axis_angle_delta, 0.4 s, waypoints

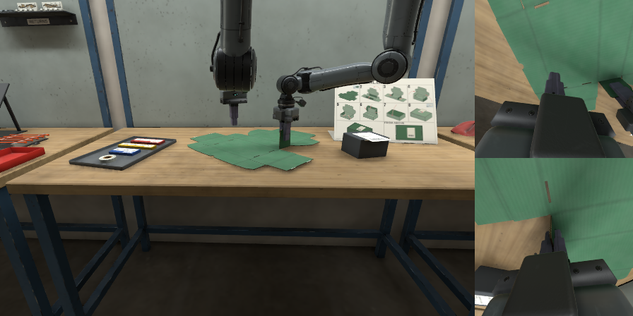R 327 -94 51, 0 0 -100, 96 28 0, 6. L 396 102 123, 0 0 -100, -16 -99 0, 0. Base. Camera -485 511 323, 85 -40 -34, -44 -90 -2

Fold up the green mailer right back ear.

right position: 2.1 -0.6 0.0; rotation: 0.00 0.00 1.00 16.6; gripper: 0.0
left position: -0.1 0.0 0.0; rotation: 0.24 0.97 -0.04 0.2
base: 0.0 0.0 0.0
